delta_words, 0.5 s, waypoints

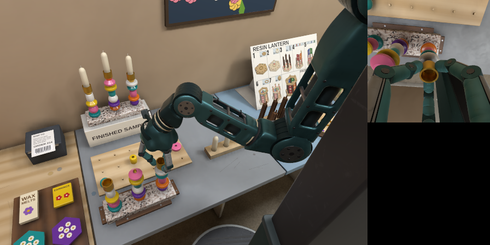R -50 560 431, 0 100 0, 100 0 1, 25, tips 0 -20 152, 18 10 152, -19 11 152. Base. Camera 730, 2 68 73, 100 -3 0

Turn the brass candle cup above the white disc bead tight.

R right 0 ccw 6 open 3t500498500i502501500m498501500 B500500500
